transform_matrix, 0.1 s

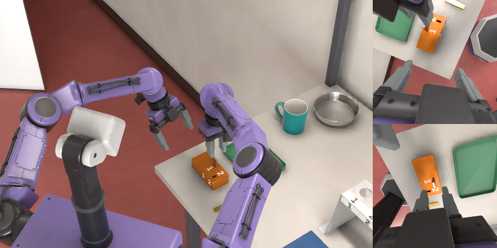R 617 -85 118, -1 0 -100, 76 -65 0, 32. L 616 42 138, 0 -37 -93, -89 43 -17, 94. Camera -608 -474 1472, 67 26 -70, 34 -94 -3
right matrix: 0.652 0.758 -0.006 0.617 0.758 -0.652 -0.004 -0.085 -0.007 -0.001 -1.000 0.118; gripper: 0.032
left matrix: -0.460 -0.888 -0.001 0.616 -0.826 0.428 -0.368 0.042 0.327 -0.168 -0.930 0.138; gripper: 0.094

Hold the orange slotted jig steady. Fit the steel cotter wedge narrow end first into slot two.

right matrix: 0.612 0.791 -0.003 0.620 0.791 -0.612 0.002 -0.081 -0.001 -0.004 -1.000 0.104
left matrix: -0.593 -0.804 -0.037 0.633 -0.680 0.525 -0.512 0.010 0.431 -0.278 -0.858 0.104
